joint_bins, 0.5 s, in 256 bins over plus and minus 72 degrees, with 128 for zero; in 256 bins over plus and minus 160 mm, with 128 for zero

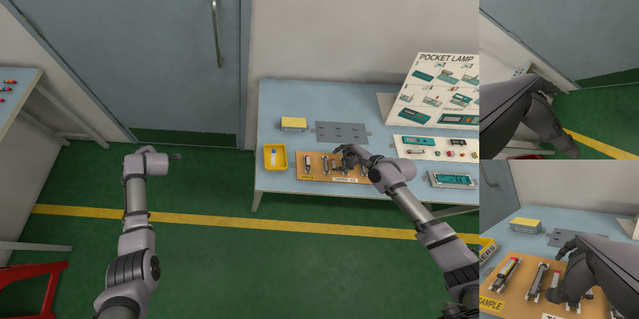R joints -13 46 90 58 -34 31, 441 -496 867, 18 48 -86, 89 -45 -7, 38, tips 15 10 124, 24 83 125, 5 43 74, -11 40 66, -27 38 59. L joints 33 -1 52 150 50 -150, 663 218 833, 3 20 -98, -93 -34 -10, 96, tips 15 12 123, 26 -105 124, 5 -106 125, -16 -106 122, -40 -102 103. Torso joints 554. Base. Camera 218 -18 1644, 40 -12 -91, -29 -96 0

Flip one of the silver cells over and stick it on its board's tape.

128 127 125 130 130 124 100 128 128 128 128 128 128 128 128 128 128 128 128 128 128 128 128 128 128 128 128 128 255 128 128 128 128 128 128 128 128 128 128 128 128 128 128 128 128 128 128 128
